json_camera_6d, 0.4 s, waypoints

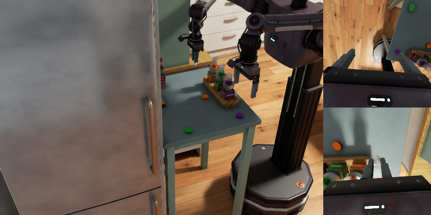R 190 -274 2070, 3 80 60, -38 -55 75, 17. L 347 -83 1522, 3 80 60, -42 -54 73, 110. Base. Camera 2058, -3 -80 -60
{"right": {"position": [0.190, -0.274, 2.070], "rotation": [-0.923, 0.254, -0.289, -0.384, -0.545, 0.745], "gripper": 0.017}, "left": {"position": [0.347, -0.083, 1.522], "rotation": [-0.905, 0.280, -0.321, -0.425, -0.536, 0.730], "gripper": 0.110}, "base": [0.000, 0.000, 0.000]}

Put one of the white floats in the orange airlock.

{"right": {"position": [0.249, -0.305, 1.993], "rotation": [-0.782, 0.400, -0.477, -0.622, -0.455, 0.637], "gripper": 0.013}, "left": {"position": [0.347, -0.082, 1.521], "rotation": [-0.905, 0.280, -0.320, -0.425, -0.537, 0.729], "gripper": 0.110}, "base": [0.000, 0.000, 0.000]}
